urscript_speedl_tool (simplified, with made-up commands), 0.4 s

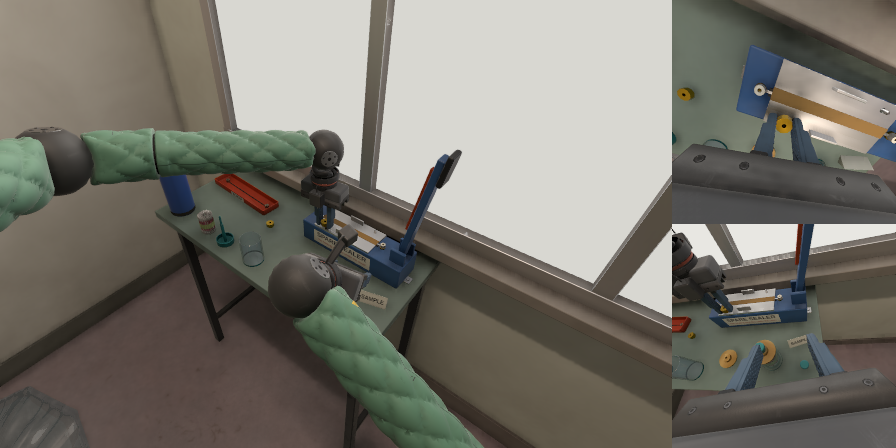R 32 529 477, 37 62 69, 88 0 -48, 62. L -21 613 728, 0 100 0, 86 0 -51, 21. Camera 1408, 1 65 76, 100 -1 0

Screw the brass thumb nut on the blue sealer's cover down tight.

right: speedl(in_tool([0.000, 0.000, 0.000, 0.00, 0.00, 0.00]), a=5)
right: rq_move(112)
left: speedl(in_tool([0.000, -0.001, 0.000, 0.00, 0.00, 1.22]), a=5)
left: rq_move(255)
